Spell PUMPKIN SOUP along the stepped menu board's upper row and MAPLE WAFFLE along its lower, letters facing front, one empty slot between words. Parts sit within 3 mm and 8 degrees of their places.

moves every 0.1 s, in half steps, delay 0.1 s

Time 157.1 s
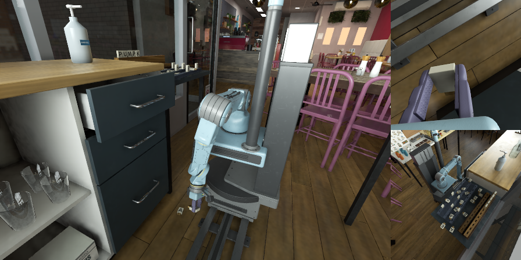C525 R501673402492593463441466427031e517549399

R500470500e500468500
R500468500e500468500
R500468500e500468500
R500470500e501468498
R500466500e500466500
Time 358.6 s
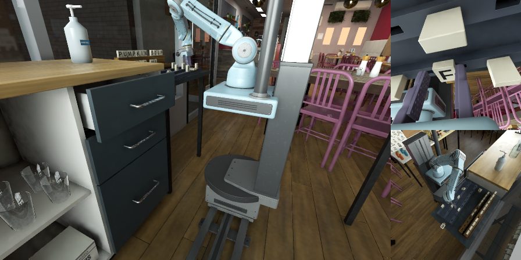C525 R491536593520598492535501594037e477452523

R499514497
R499506497
R499504497500500500487
hold
hold
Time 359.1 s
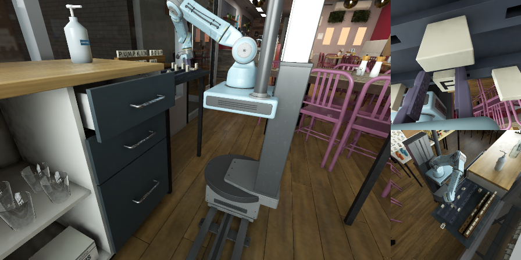C525 R491539592519598492535501594032e477452523

R498500499
hold
R500500500
R500500500500500500490
hold
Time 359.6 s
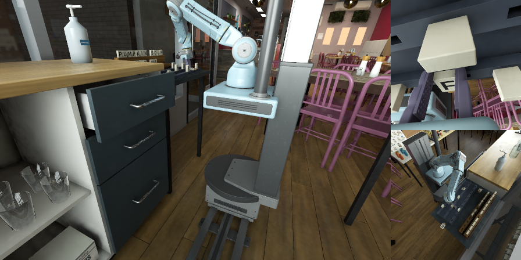C525 R491539592519598492535501594031e477452523

R500494500
R499484502
R492472505503500507500
R477460512507500516500
R450446526516502535500
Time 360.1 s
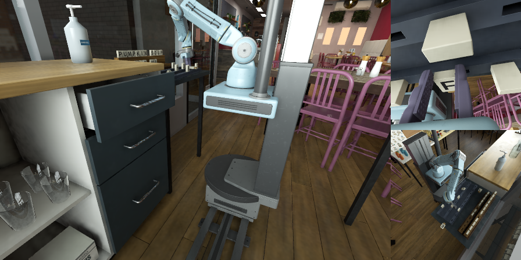C525 R489534593515599493535501594031e479448522

R421440539524502554500
R400436550529502569500e551442505
R389438557531502577500e551452512
R396454552530504571500e544468524
R403472549529504569500e547476542
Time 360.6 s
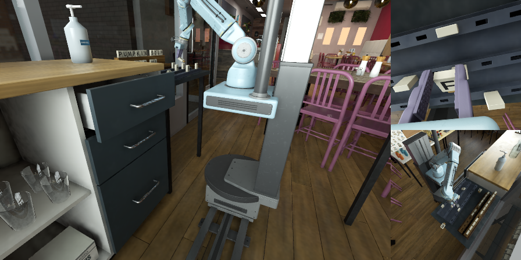C525 R465518605460590517537499593031e492435524

R416486543526502562500e548486557
R431494538522502553500e538500560
R434500533521502550500e524516561
R433506534521502550500e514532567
R432510536521502550500e506548571
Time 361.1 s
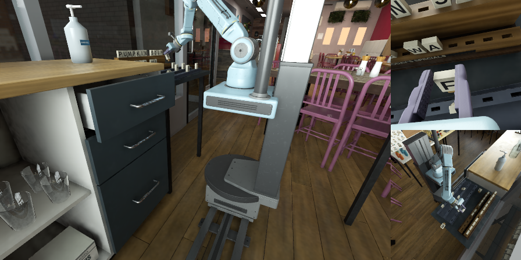C525 R442516617420548536540499591031e500437540

R435510535520502549500e493560566
R452512525514502534500e486554543
R473516514510502518500
R487514506
R492512505501500503500
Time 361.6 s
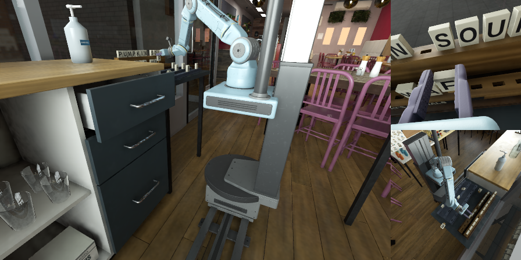C525 R431519623412521541542499591031e498448550

hold
hold
hold
hold
R498502499
R498504499
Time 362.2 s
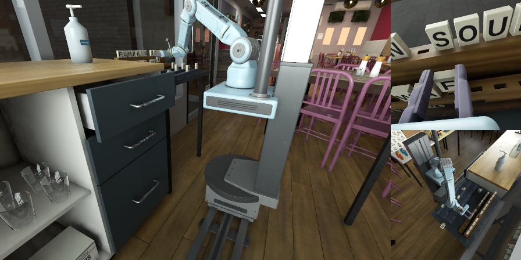C525 R430520623411521541542499591031e497449551

R498506499
R500508500
R500512500
R500510500
R500508500
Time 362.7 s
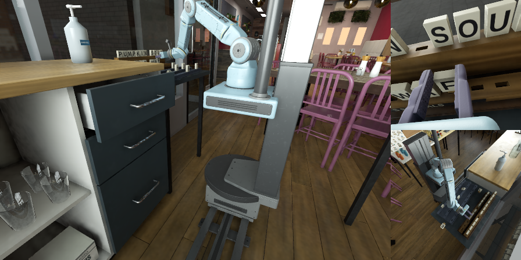C525 R430522623411521541542499591031e497450551

R500506500
R500504500500500500510
R500502500500500500506
hold
hold
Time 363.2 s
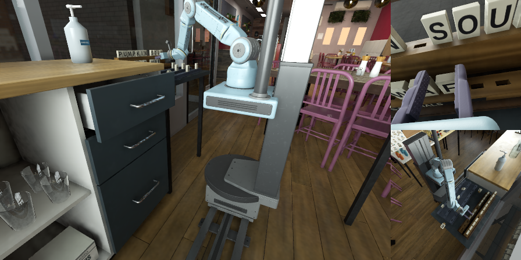C525 R430523623411521541542499591037e496451552

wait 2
R503494499
R505488496500498500500
R508486486497496498500
R513488470491492495500
R521494438485484486500
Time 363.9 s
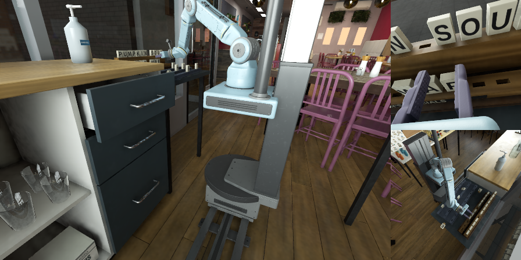C525 R432520620410523538539501592037e498447550

R529506408477478479500
R535512388477476472500
R539516377478476466500
R540516370481480461500
R543516370486484457500
